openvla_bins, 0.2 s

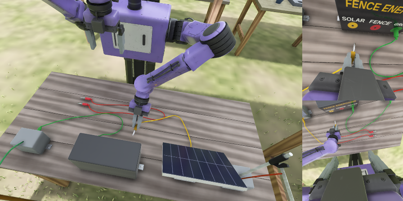R -155 -192 568, -6 60 80, -99 -16 4, 94. L -72 121 783, -20 91 36, -96 -25 11, 12. Base. Camera 772, 6 -59 -80

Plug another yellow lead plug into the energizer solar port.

128 128 128 128 128 128 255 120 138 123 130 121 117 1 128 128 128
